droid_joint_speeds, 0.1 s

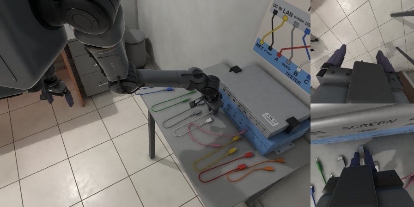R joints 19 -7 69 78 25 -57 -45, 335 -601 796, 21 -25 -95, -77 -64 0, 20. L joints -23 13 -37 110 37 -82 2, 220 120 820, 0 0 -100, 0 -100 0, 94. Torso joints 576. Base. Camera -342 -443 1604, 63 12 -77, 19 -98 1

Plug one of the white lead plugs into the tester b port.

[0.00, 0.00, 0.00, 0.00, 0.00, 0.00, 0.00, 1.00, 0.00, 0.00, 0.00, 0.00, 0.00, 0.00, 0.00, 0.00, 0.000, 0.000, 0.000, 0.00]
